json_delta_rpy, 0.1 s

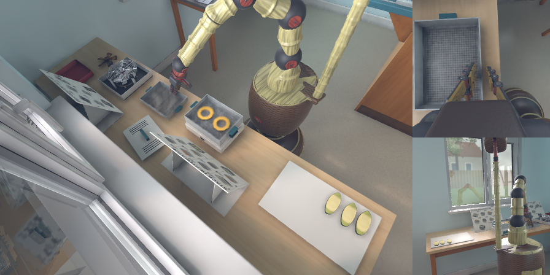R 485 -419 784, 7 -40 -91, -98 -17 0, 26. Base. Camera 851 485 1780, -25 -45 -86, -76 64 -11

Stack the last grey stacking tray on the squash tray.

{"arm": {"position": {"x": -0.2, "y": 0.0, "z": -0.7}}}
